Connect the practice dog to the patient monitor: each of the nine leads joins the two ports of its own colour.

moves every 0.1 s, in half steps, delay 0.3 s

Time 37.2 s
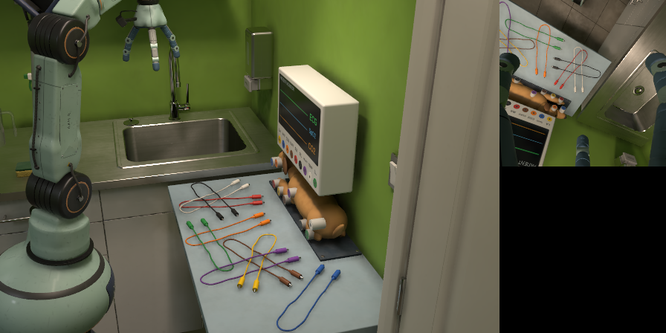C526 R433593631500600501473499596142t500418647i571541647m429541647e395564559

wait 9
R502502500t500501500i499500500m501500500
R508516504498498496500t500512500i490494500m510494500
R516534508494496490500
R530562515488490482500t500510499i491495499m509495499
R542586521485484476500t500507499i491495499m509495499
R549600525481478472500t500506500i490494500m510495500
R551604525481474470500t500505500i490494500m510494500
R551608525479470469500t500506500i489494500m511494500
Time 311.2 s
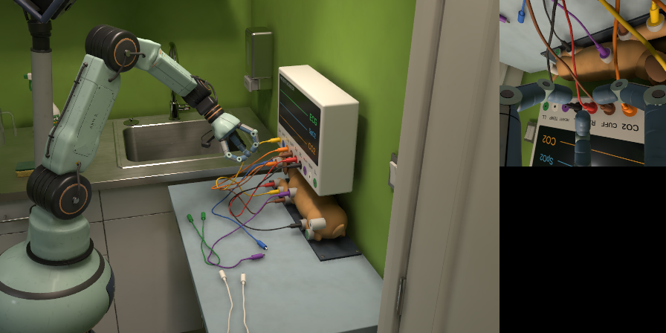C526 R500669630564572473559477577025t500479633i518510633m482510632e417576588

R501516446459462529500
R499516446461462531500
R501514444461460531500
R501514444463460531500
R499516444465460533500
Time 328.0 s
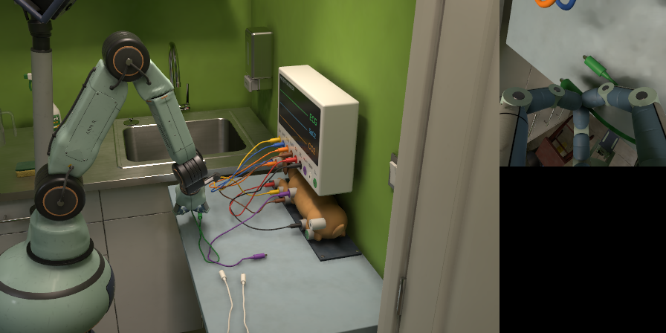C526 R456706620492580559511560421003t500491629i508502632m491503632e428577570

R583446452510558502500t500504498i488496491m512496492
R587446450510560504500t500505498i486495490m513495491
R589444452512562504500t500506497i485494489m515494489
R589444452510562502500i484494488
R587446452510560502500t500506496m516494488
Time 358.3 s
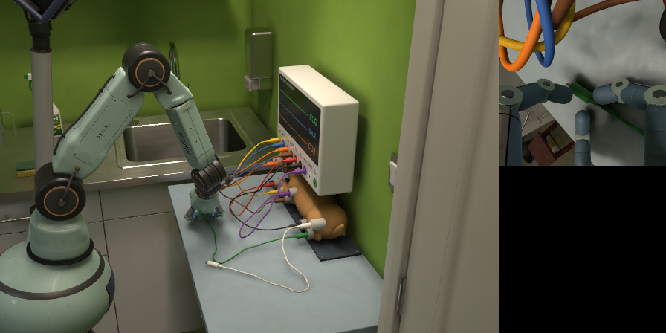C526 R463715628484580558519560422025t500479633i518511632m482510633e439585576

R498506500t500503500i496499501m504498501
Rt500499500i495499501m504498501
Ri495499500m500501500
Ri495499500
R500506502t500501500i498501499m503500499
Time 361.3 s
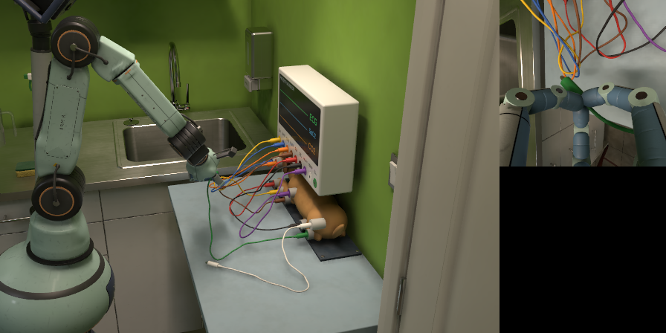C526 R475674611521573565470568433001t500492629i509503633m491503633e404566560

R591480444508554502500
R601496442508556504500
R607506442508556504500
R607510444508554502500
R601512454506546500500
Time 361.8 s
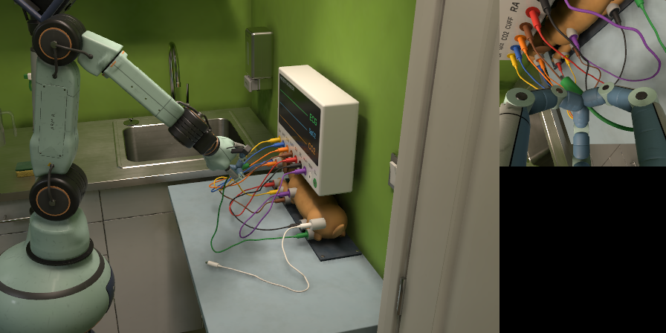C526 R497662595549570553440571462001t500493629i509503633m491503633e396564558

R589516468506534500500
R574520486504522500500
R558520501
R540516509
R526512509498502498500
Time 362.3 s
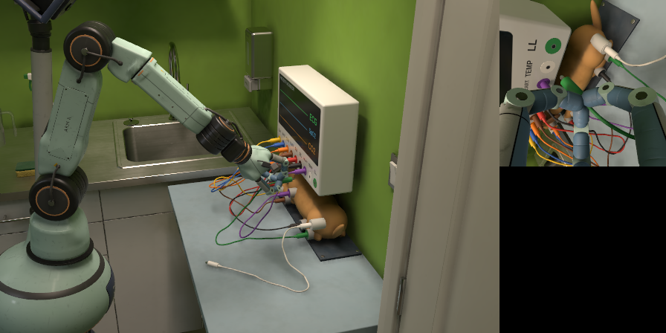C526 R524665582565568535429570495001t500493629i509503633m491503633e413568558

R512506504
hold
hold
hold
hold
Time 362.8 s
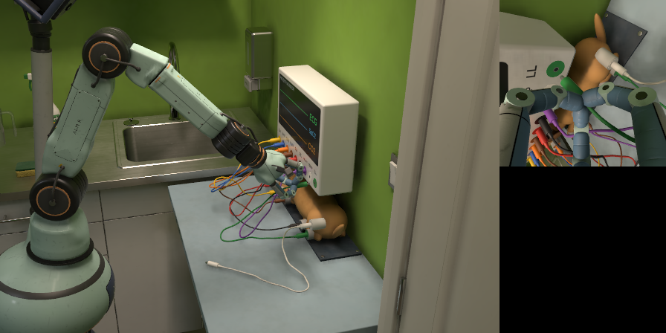C526 R532669583566568532429571496001t500493629i509503633m491503633e422572559

hold
hold
hold
hold
hold
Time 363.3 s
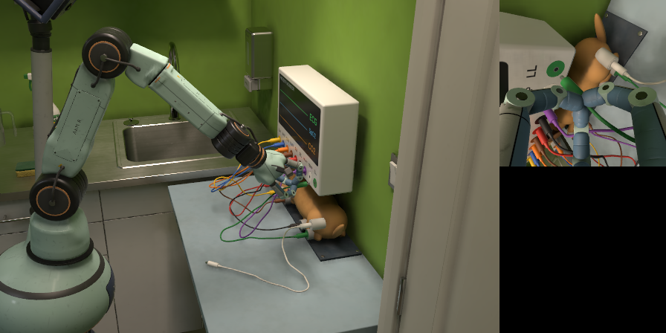C526 R532669583566568532429571496001t500493629i509503633m491503633e422572559

R506498500500500502500
R514498500
R516500502500500502500
R516500506
R512502508
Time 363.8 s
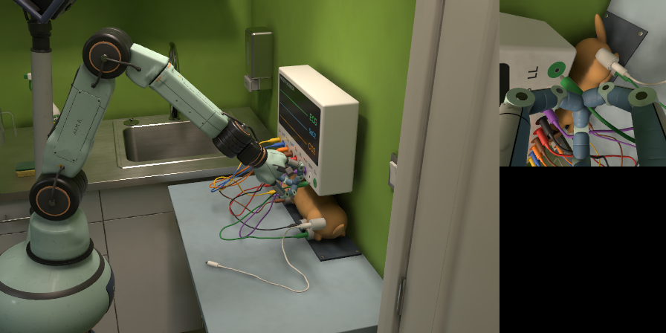C526 R532669583565568532429570496001t500493629i509503633m491503633e422572559

R510502508
R510502506
R514500502
R520498504i484493488
R524498507m516493488
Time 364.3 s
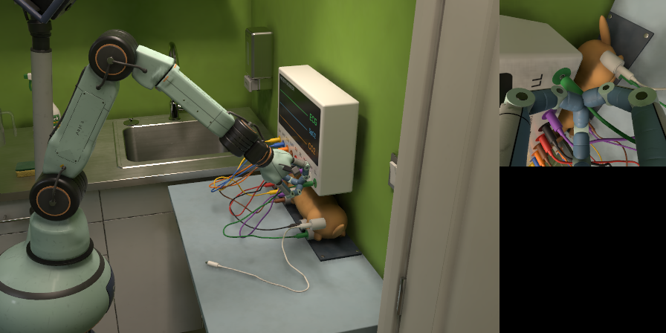C526 R536669585565569532428570496001t500493629i509503633m491503633e425573560

R528500509t500505497
R534502509
R536504511
R536506511
R528506509
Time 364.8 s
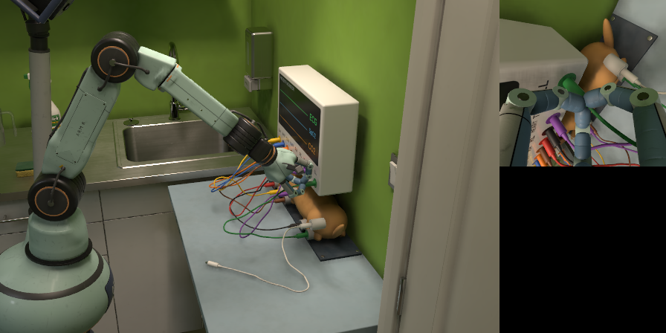C526 R538668585565569532428570496001t500495629i509505633m491505633e427575560

R518506506
R510506504
R504506504m515489489
R504506504
hold
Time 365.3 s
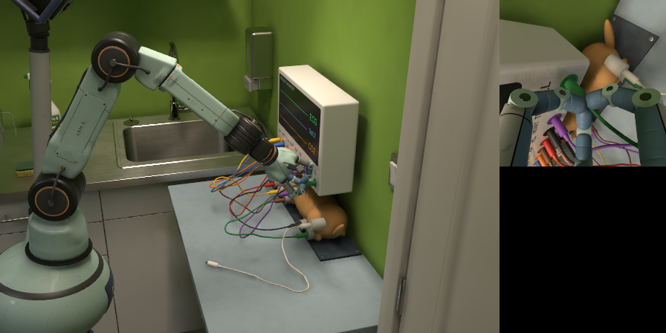C526 R538668585565569532428570496001t500496628i509506632m491506632e427575560

hold
hold
hold
hold
R506504504t500504498i485492489m514492489
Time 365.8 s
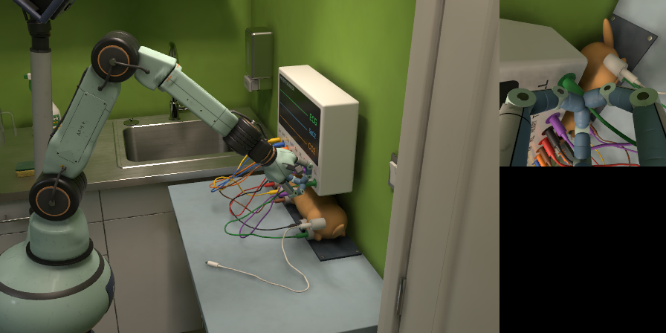C526 R538668585565569532428570496001t500494629i509504633m492504633e426574560

R504504502t500498501i493497494m507497494
R502502502t500490503i503503498m496503498
R500502502t500486504i509506500m491506500
R494500500t500486504i510507500m490507501
R490498498t500490503
R480486494t500497500i503502500m497502500
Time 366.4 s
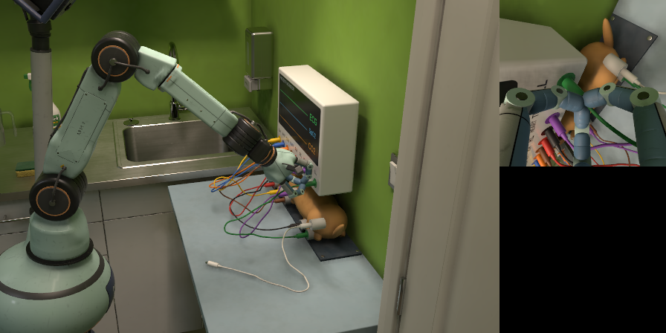C526 R538669585565569532428570496003t500492629i509504632m491504632e426574560

R470476491t500501500
R460468489502504500500
R456464485502512500500i499500500
R454478479502528502500
R455500475504544502500
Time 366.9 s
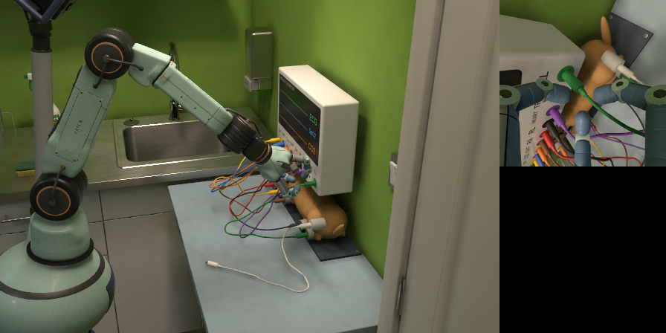C526 R534666584565569532428570496027t500478633i519510632m482511632e422572559

R453520471504554504500
R453534469502560506500
R457542467498560508500
R461544467494558512500
R461546467494556520500
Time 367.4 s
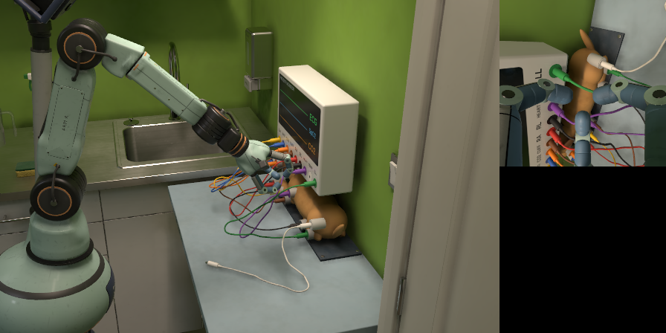C526 R521662578571569514430568521025t500479633i518510632m482511632e407567560

R463544469495554526500
R465542471497554532500
R469540475501552536500
R471536477507550540500
R473534477511548540500
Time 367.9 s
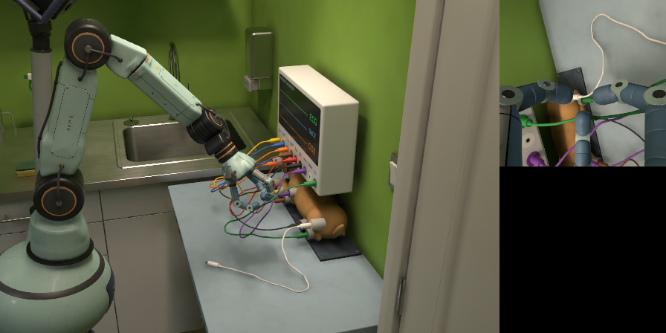C526 R510674567557578475442561554025t500480633i518510632m482511632e411568563

R475532477517548538500
R478530479521546539500
R478528479525544539500
R478528479529542537500
R480526480533542535500
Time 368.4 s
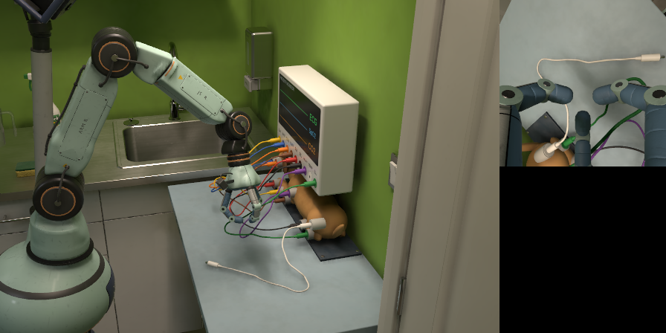C526 R500684560511593465456536582025t500480633i518510632m482511632e425574565

R480526480537542533500
R480530480539540531500
R482536482539536529500
R486546484535530527500
R490552486529524523500
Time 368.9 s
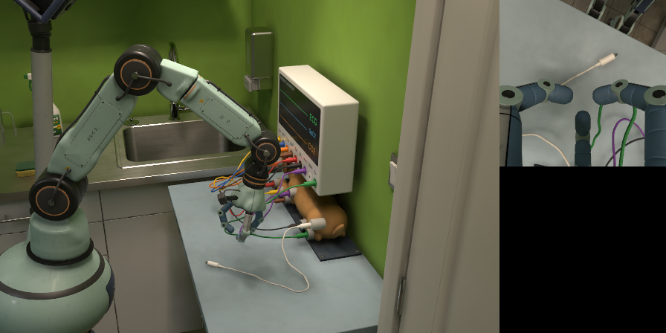C526 R493692556469595497487499599025t500480633i518510632m482511632e440583558

R494550492520516518500
R498540496510508512500
R498520500
R498506502
hold
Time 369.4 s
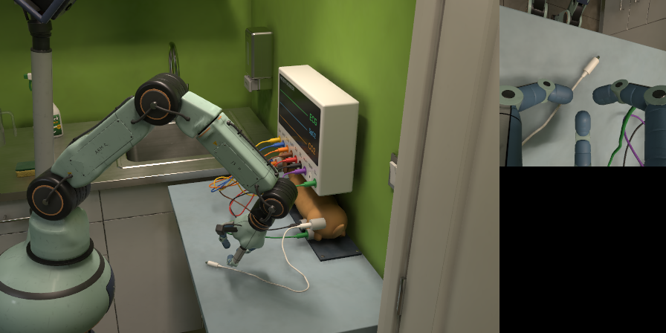C526 R489703553452581534516471594025t500480633i518510632m482511632e453596546

hold
R494502506
R484506514500502500500
R469510525
R461516533500504500500
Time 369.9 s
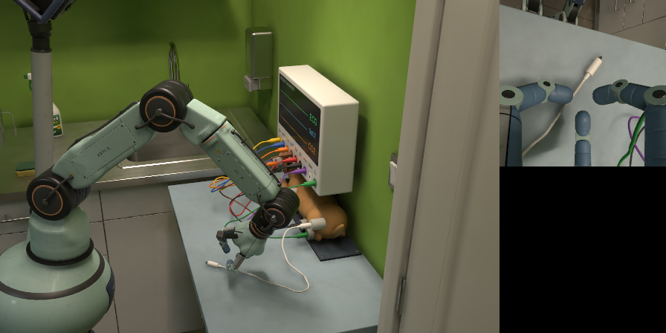C526 R489706553451580535518470594025t500480633i518510632m482511632e455598545

R463524531
R471532525
R484538516
R494538506t500505500i496498501m504498501
R498530500
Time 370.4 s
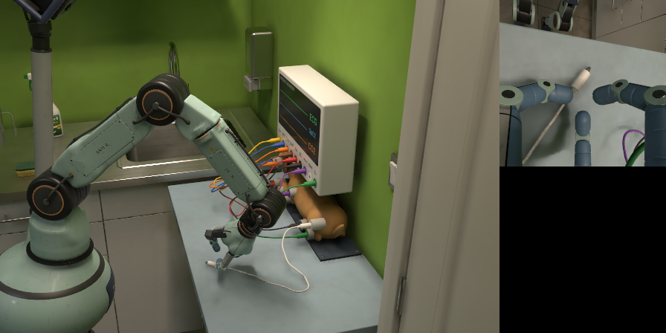C526 R481710560452580536520470593025t500480633i518510632m482511632e453596548

R500518500500502498500t500505500i496497500m504497500
R500512500t500504500i495497500m504496500
R500510502500500500500t500503501i495497500m504496500
R500510502t500504501i499500500m504496500
R500510502t500499500m504496500
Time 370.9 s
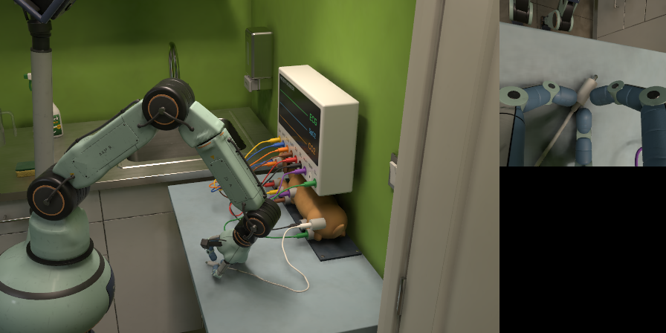C526 R479717561452580536521470593016t500485632i514509633m486510633e456598548

R500510502t500501498i496498498m502497498
Rt500503497i493496496m504496496
R500508502t500503498i493496496m503496496
R500504502
R500496502i497499500
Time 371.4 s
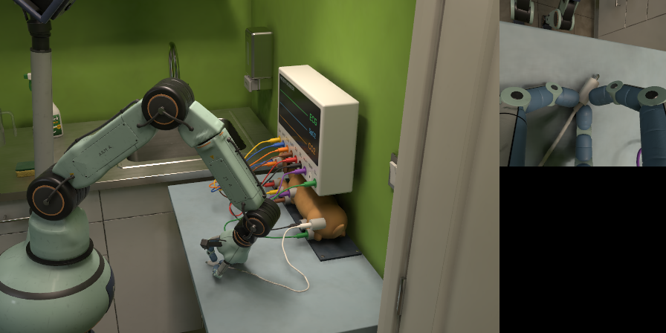C526 R479718561453580536521471593012t500487632i514508633m490507633e456598548

R500484500i497499500
R500468500i499499500
R500462500t500501500i500500501m501499500
R498468500m501499500
R500478500t500501500
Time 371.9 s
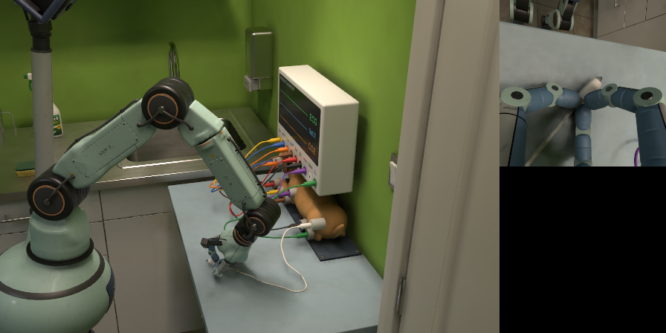C526 R479716562452580536521470593006t500488632i509505630m491506631e455598548

R500488500
Rt500502499i499500500
Rm502499499
hold
Rm502498499
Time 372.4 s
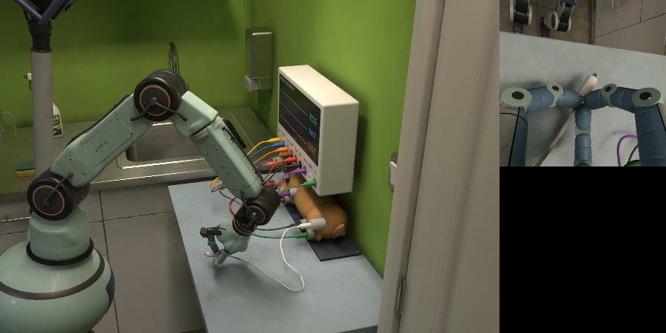C526 R479709562452580536521470593005t500488632i509505631m491505632e451593549

R500498500t500502499i499499499m503497498
R502488500500502500500t500504498i497498498m504496497
R504476502500506502500m505496496
R510462508502518504500t500504498
R520452514504532506500t500505497i496498498m506495495
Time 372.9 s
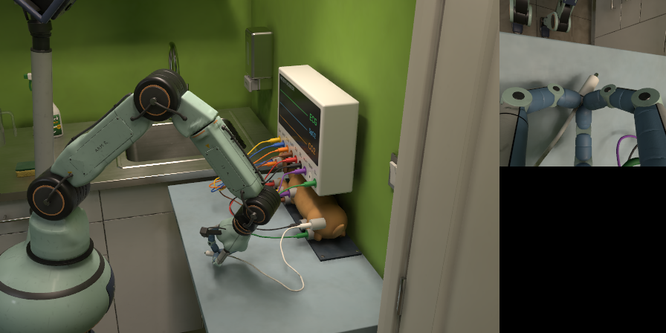C526 R479709562452580536521470593004t500489632i508505631m492506632e451593549

R528452519506546510500i497498499m506495496
R535456525510558512500t500506497i496497498m507494495
R539460527510562514500t500507496i494497496m509494493
R537458527510564514500t500508495i493496495m510493492
R537460527510564512500t500509494i492496494m512492490
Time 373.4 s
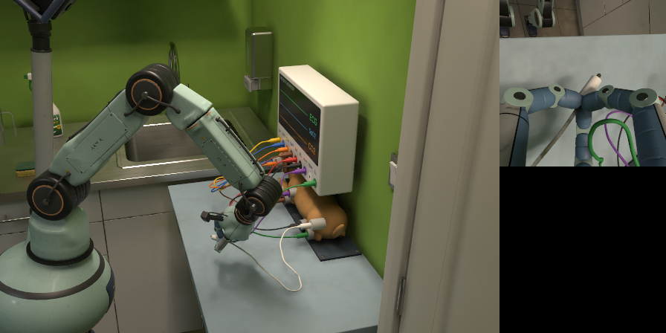C526 R483698565458577548543470585002t500490632i506503630m492506632e447589547

R537460529510564512500t500510493i491495493m513491489
R537460529510564514500t500507495i494497496m509493492
R537460529510562514500t500508494i493496495m511492491
R537460529508562512500t500509494i492495494m512491490
R535460529508564512500t500507495i494497496m510493492
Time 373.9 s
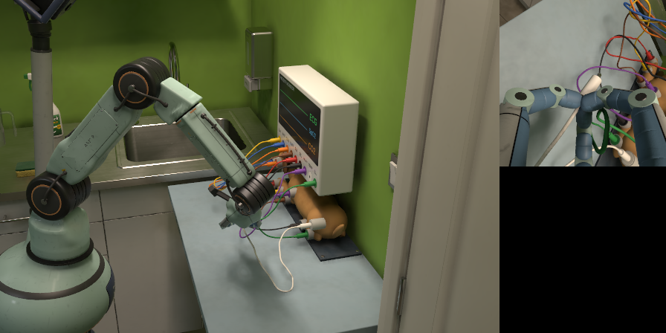C526 R494687573486568572586473542001t500490632i505503629m492506633e441585545

R535460531508564512500t500508495m510492492
R537460531510562512500t500509494i492496494m511492490
R537460531510562514500t500508495i494497496m510493492
R537462529508562514500i493496495m511492491
R537464531508564512500t500509494i491495494m512491490
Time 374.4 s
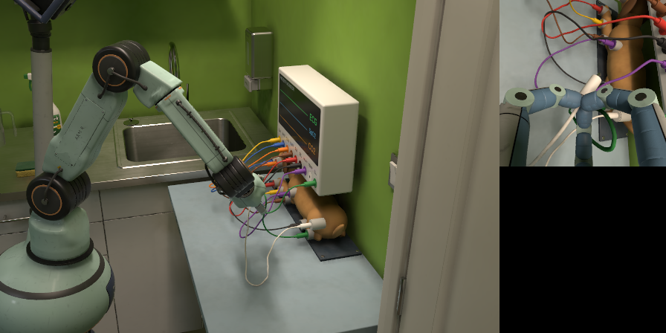C526 R506675581523563575597484484001t500490633i505503630m493506633e430576550

R537470531508562512500t500511492i490494492m514490488
R537484527506550510500
R540500521504536506500
R544516517504522504500t500510493i491495493m513491489
R546522515502510502500t500509494i492496495m511491491
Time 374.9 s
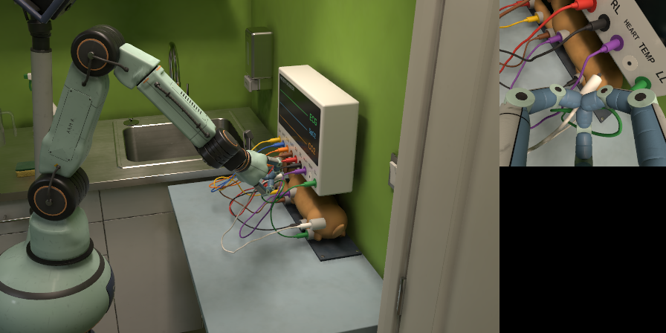C526 R517666589554562556572500431001t500491633i505503630m493506633e417570557

R538518511t500508495i493496496m510492492
R524510507
R510504502i493496495
hold
hold
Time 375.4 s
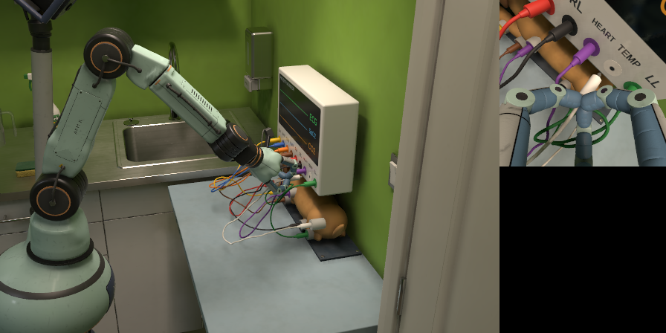C526 R528669594561563547558504419001t500491633i505503630m493506634e423572560

hold
hold
hold
R504496500500506500500
R506490500498512500500
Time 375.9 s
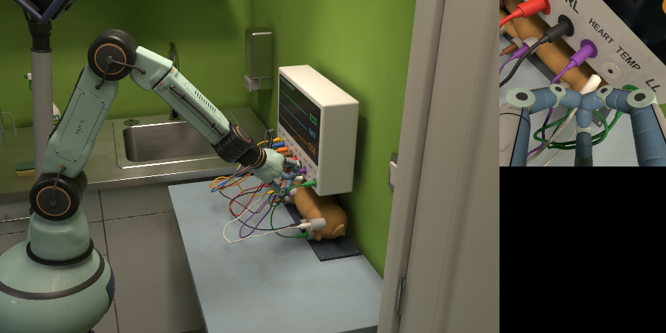C526 R530669594561563547558504419001t500491633i505503631m493506634e424573560

R506490500498514500500
R508494498500512500500
R510500500500506500500
R512504500
R512504502
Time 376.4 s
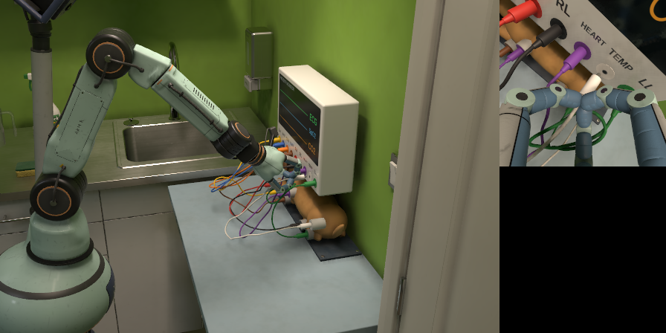C526 R531668594565564542552504415001t500491633i505503631m493506634e423572561

R514500502
R518498504t500509493i492496494m511492490
R522498507t500510493i491495493m513491489
R528500509t500511492i490495492m514490488
R532500509t500512492i490494492m515490487
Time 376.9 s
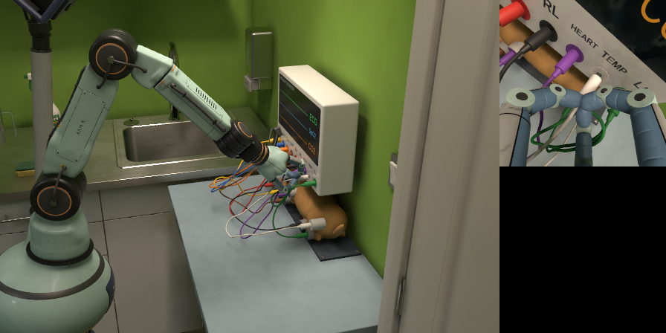C526 R533668594566564540550504413001t500490633i505503631m492506634e425573561

R532502509
R532502509
R526502507
R516502504
R508502502
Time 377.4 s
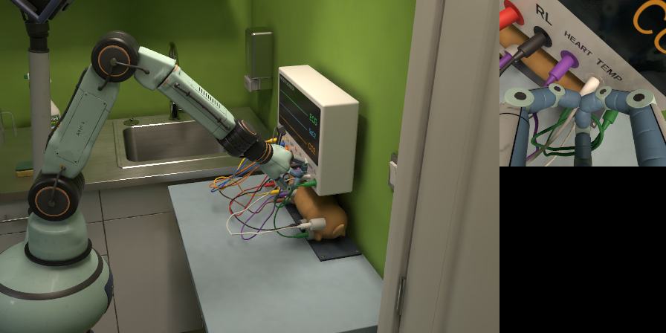C526 R536668595565564541550504414001t500490632i504502629m491506634e427575562

R500504500
R500504500
hold
hold
hold
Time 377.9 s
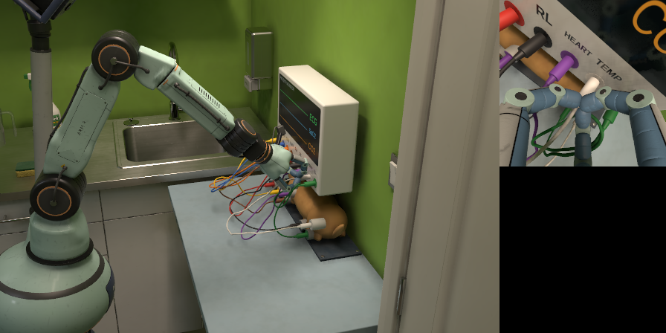C526 R535668595566564540550504413001t500490633i504503630m491506634e426574561

R502502500t500510493i492495493m514491488
R500502498t500501496i501500498m505496493
R498502498t500492499i510505501m495502497
R496500498t500489501i513508503m490504499
R492498498t500489501i511507503m489505501
R488496498t500495500m491505501
R480488496m494503501
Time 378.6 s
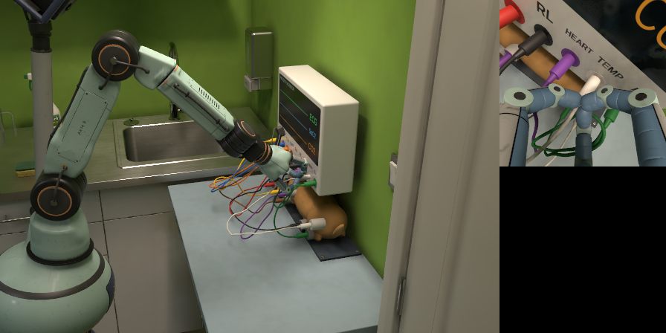C526 R535668594566564540550504413003t500489631i507503630m492506632e426574561

R472478493
R464464495500500502500m501500500
R458458501500498504500t500494500i506503500m497502500
R460462515500494506500t500488504i516509508m487508508
R461470529500490512500t500481511i523513513m477514514
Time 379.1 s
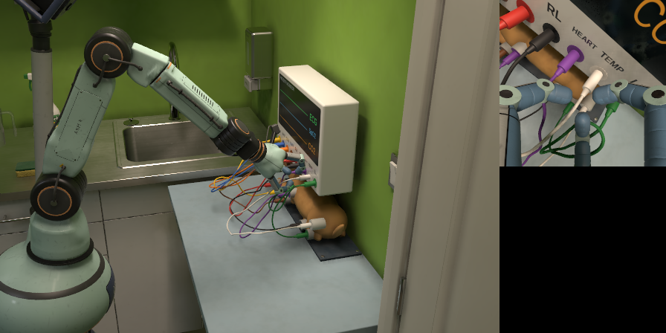C526 R531665593566564540550504413027t500479632i517510633m479511633e421571561

R463480541496490516500t500468513i529517512m474515511
R465486547492490516500m480511506
R465486549490490514500
R465486549488490514500i504502500
R463488549484492512500t500498500m499501500
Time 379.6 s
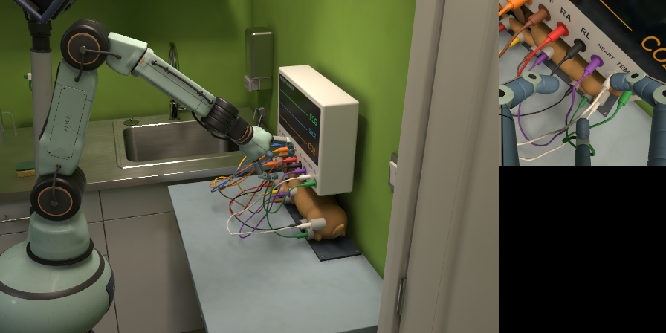C526 R519656599558569543554507416076t500457643i541523645m459524645e409567560

R465486549482496510500t500498500
R465486549482498506500
R465486547480498502500
R463488549478500497500
R465488549480500492500
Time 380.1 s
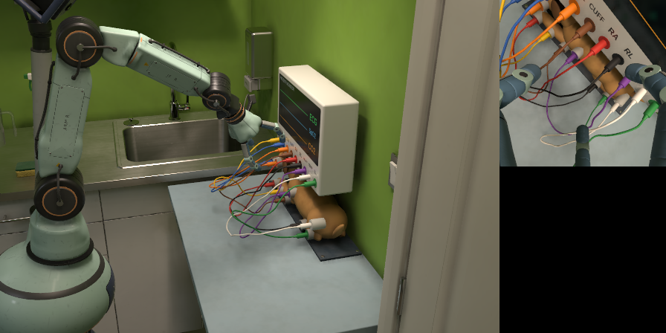C526 R509653613547580537560502420103t500440647i552530647m448530647e405566562

R465486549482502488500
R463486547484502484500
R465488547486500480500
R465488547489500476500
R465488549495500472500
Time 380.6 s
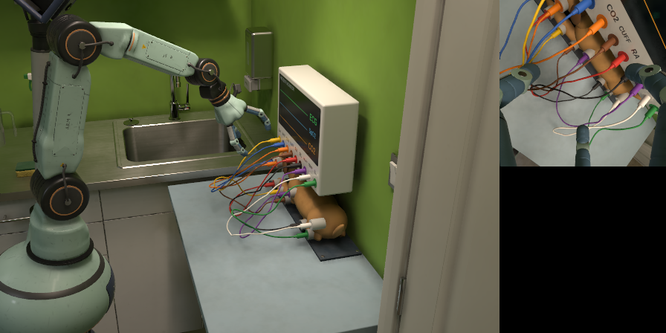C526 R499649626551584521559484421104t500440647i552530647m448530647e402566563

R465488549499498470500
R465488545503494470500
R469488541505492472500
R477490533507494478500
R485494524506494486500
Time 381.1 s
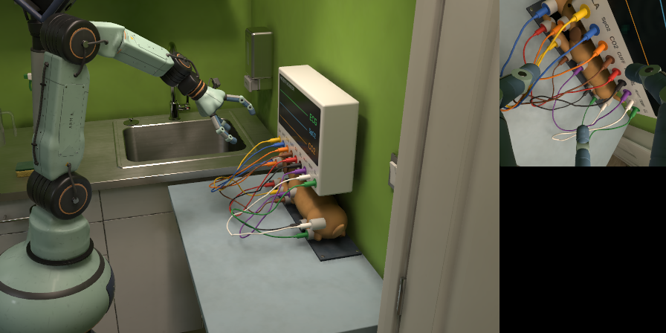C526 R489646639569571515553464423104t500440647i552530647m448530647e399565565

R492498512
hold
hold
hold
hold
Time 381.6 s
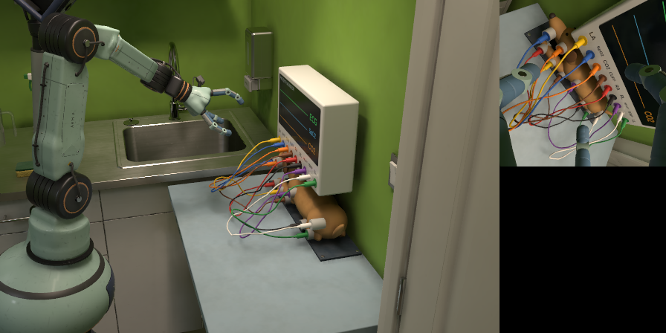C526 R483643647579557522551459424104t500440647i552530647m448530647e398565565

hold
hold
hold
hold
hold
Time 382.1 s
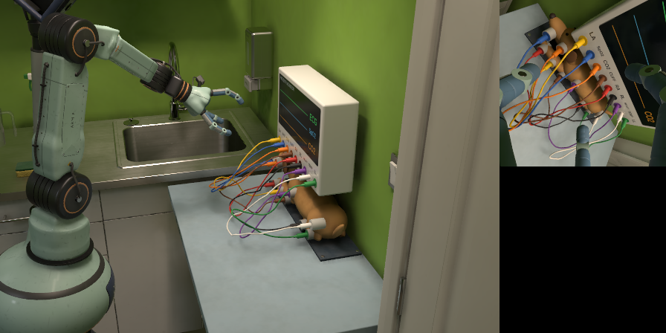C526 R483643647579557522551459424104t500440647i552530647m448530647e398565565

hold
hold
